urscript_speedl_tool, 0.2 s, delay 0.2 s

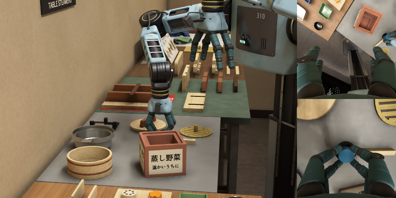R 38 589 1628, 1 100 0, 98 -1 -20, 16, tips 19 -16 130, 19 16 130, -19 16 130, -19 -16 130. L 170 270 1330, 0 100 0, -46 0 89, 112, tips 19 66 131, 19 -66 131, -19 -66 131, -19 66 131. Base. Camera 1471, 0 27 96, 100 1 0

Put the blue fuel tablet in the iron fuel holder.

speedl(in_tool([-0.003, 0.001, -0.017, 0.00, 0.00, 0.00]), a=5) # right
rq_move(186) # right
set_thumb([0.000, -0.036, 0.000]) # right
set_index([0.000, 0.036, 0.001]) # right
set_middle([0.000, 0.036, 0.001]) # right
set_ring([0.000, -0.036, 0.001]) # right
speedl(in_tool([-0.005, 0.012, 0.015, 0.00, -0.01, -0.02]), a=5) # left
rq_move(22) # left
set_thumb([0.000, -0.045, 0.000]) # left
set_index([0.000, 0.045, 0.000]) # left
set_middle([0.000, 0.045, 0.000]) # left
set_ring([0.000, -0.045, 0.000]) # left
set_base([0.000, 0.000, 0.00])
